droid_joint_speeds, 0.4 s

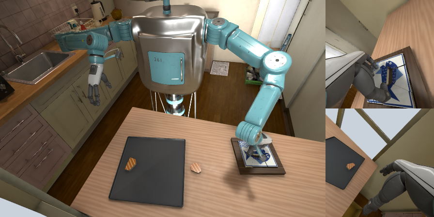R joints 94 59 -77 134 64 -89 73, 421 -211 293, 0 0 -100, 100 0 0, 96, tips 15 -12 123, 21 106 124, 4 106 125. L joints 79 55 -104 77 -107 98 -21, 407 487 51, -1 0 -100, 68 -73 0, 30, tips 16 -16 107, 16 -79 108, 6 -44 66. Torso joints 408. Base. Camera 884 254 765, -65 -26 -71, -28 95 -10

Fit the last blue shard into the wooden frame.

[0.00, 0.00, 0.00, 0.00, 0.00, 0.00, 0.00, 0.00, 0.000, 0.000, 0.000, 0.000, 0.000, 0.000, 0.000, 0.000, 0.000, -0.02, 0.03, -0.02, 0.03, -0.07, -0.07, -0.07, 0.85, 0.000, 0.000, 0.000, 0.000, 0.000, 0.000, 0.000, 0.000, 0.000, 0.000, 0.000, 0.000, 0.000]
